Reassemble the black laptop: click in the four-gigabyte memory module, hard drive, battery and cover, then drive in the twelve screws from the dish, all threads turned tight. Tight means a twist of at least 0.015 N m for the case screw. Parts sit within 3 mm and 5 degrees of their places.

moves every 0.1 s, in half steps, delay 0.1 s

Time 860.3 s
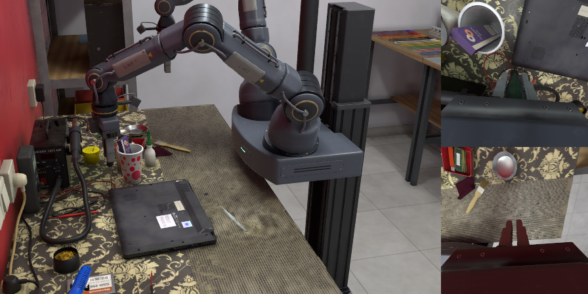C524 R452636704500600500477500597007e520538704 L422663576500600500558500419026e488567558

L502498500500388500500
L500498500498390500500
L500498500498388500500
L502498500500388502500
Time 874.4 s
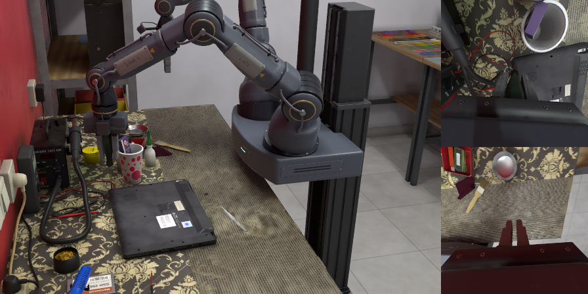C524 R452636704500600500477500597007e520538704 L421663577500600500598500517026e489564567

L502498500500392500500
L502498500500392500500
L502498498500390500500
L502498498500388500500
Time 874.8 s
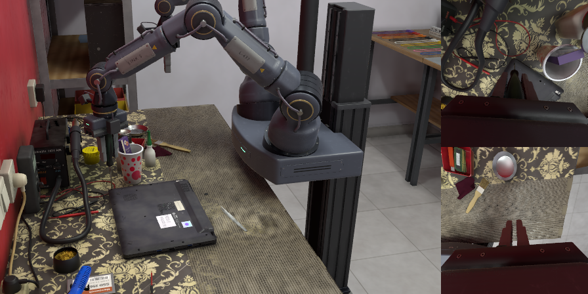C524 R452636704500600500477500597007e520538704 L421663576500600500555500583026e488563574

L502498500500388500500
L502500500500392500500
L502500498498392500500
L502498498498392500500
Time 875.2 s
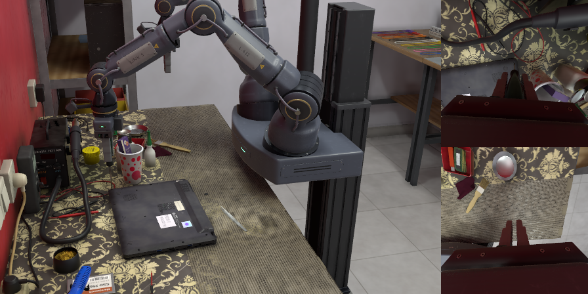C524 R452636704500600500477500597007e520538704 L421663576500600500476500597026e488564582

L502498500500390502500e499506541
L504498499500388502500
L504498499500396500500
L502502498500436500500
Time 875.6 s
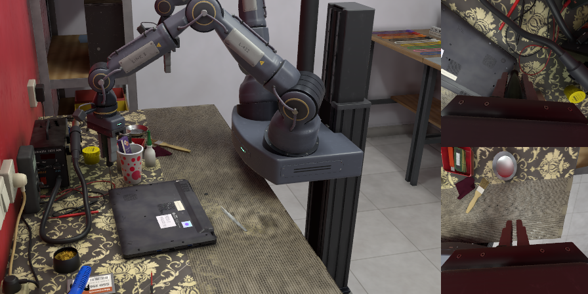C524 R452636704500600500477500597007e520538704 L421662576500600500413500549026e488565590

L502506498500476500500
L502510498
L502510500500508500500
L502510500500546500500
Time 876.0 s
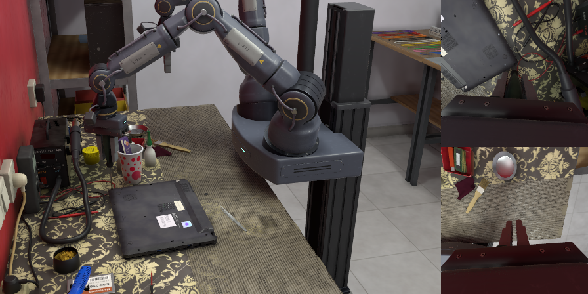C524 R452636704500600500477500597007e520538704 L421663576500600500405501532026e488566590

L502510500500586500500
L502510498502606500500
L502510498502614500500
L502510500502612502500
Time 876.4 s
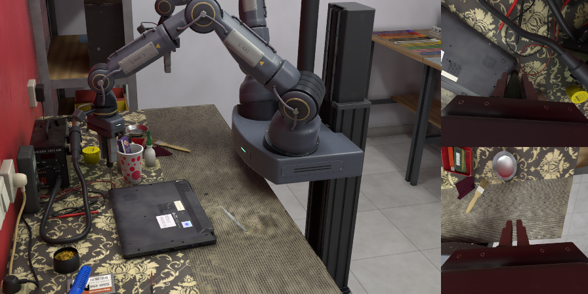C524 R452636704500600500477500597007e520538704 L421663576501600499433501574026e488565586

L504510499502610502500
L502510500502614500500
L502510500502614500500e495504470
L504510499502612500500e497504470
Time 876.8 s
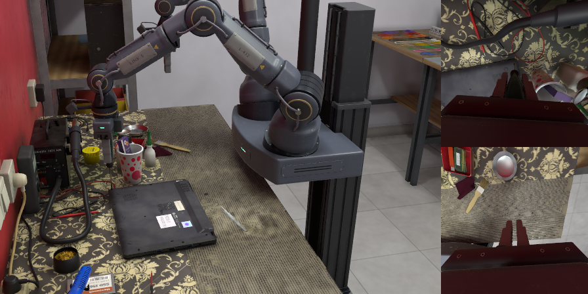C524 R452636704500600500477500597007e520538704 L421663576500600499520500598026e488564576

L504510501500612500500
L504510501500612500500
L504510499502612500500
L504510499502610500500
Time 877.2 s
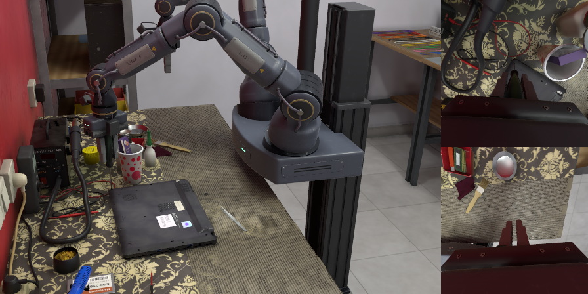C524 R452636704500600500477500597007e520538704 L421663577500600499585501552026e488565569

L504510499502612500500
L504510499502612500500
L504510497502612500500
L504510497500616500500
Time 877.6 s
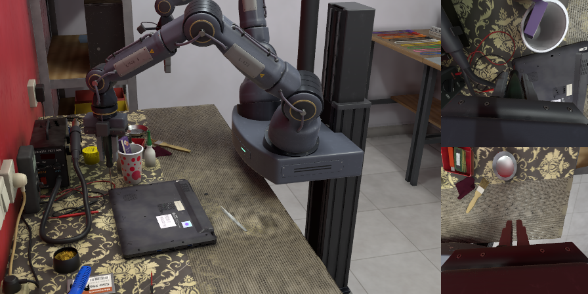C524 R452636704500600500477500597007e520538704 L421663577500600500597500475026e488566562

L504510497500614500500
L504510499500614500500
L504510499500606500500
L504510497500568500500
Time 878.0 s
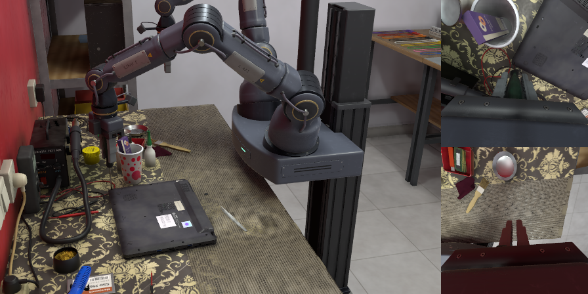C524 R452636704500600500477500597007e520538704 L421663577500600499548500412026e488569556

hold
hold
hold
hold
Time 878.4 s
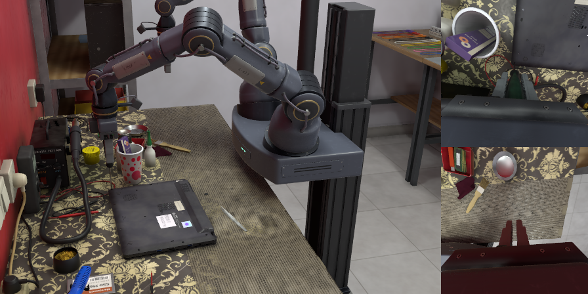C524 R452636704500600500477500597007e520538704 L421663576500600500530500405026e488569555

L504498499
L504486499500498500500
L504474499500470500500
L504468501500438500500
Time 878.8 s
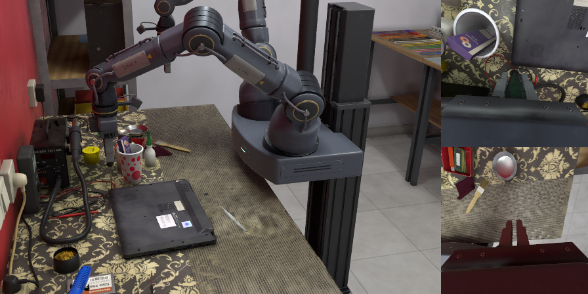C524 R452636704500600500477500597007e520538704 L422661576500600500538500407026e489568555

L506474501500412500500e509476527
R502500500 L506486501500398500500e507480531
L506492499500390500500
L506494499500388500500
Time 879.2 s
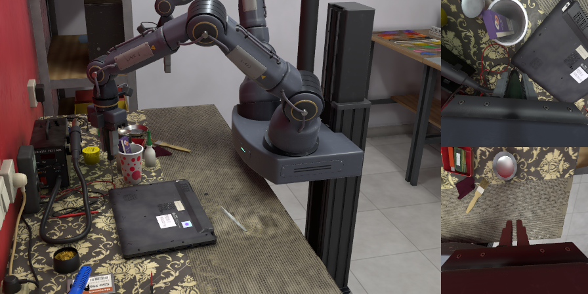C524 R452637704500600500477500597007e520538704 L423658577500600500585500447026e490564559

L506494499500392500500
L508496499498390500500
L508498499498390500500
L508500499500390500500
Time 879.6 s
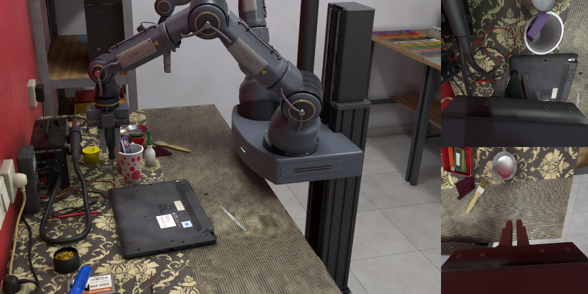C524 R452636704500600500477500597007e520538704 L424657576500600500594500535026e492561567

L506500499500388502500
L506498499500392500500
L508498499500392500500e500494538
L508500497500390500500
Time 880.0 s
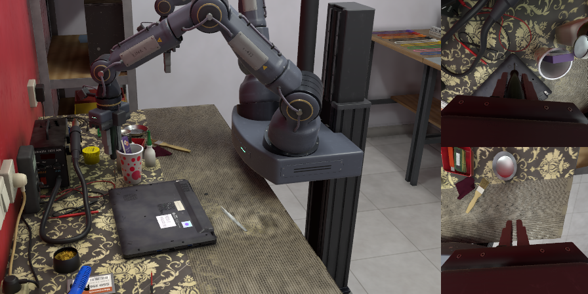C524 R452636704500600500477500597007e520538704 L425657576500600500538500593026e492559574

L508498497500388500500
L508498499500390500500
L510500498500390500500
L510500498498390500500
